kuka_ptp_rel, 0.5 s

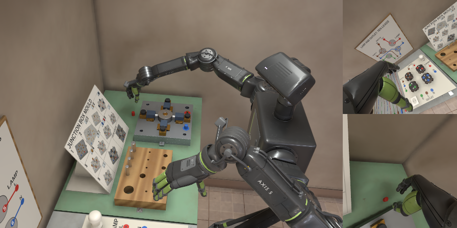R joints 100 44 -120 61 -109 59 -106, 639 -454 118, -1 0 -100, 69 -73 -1, 31, tips 15 24 124, 24 70 125, 7 70 125, -10 40 66, -21 39 60. L joints 13 114 30 103 112 -89 24, 352 389 471, 0 0 -100, -100 0 0, 96, tips 15 12 123, 21 -106 124, 4 -106 125, -13 -107 122, -28 -104 102. Torso joints 425. Base. Camera 349 936 1173, 5 -77 -63, -100 -9 3

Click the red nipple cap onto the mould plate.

R: PTP_REL {A1 -7.93, A2 -1.63, A3 0.38, A4 -5.18, A5 -0.75, A6 -9.45, A7 -2.97}
R: GRIP(31.0)
L: PTP_REL {A1 0.11, A2 -0.04, A3 0.00, A4 0.06, A5 0.00, A6 -0.07, A7 0.03}
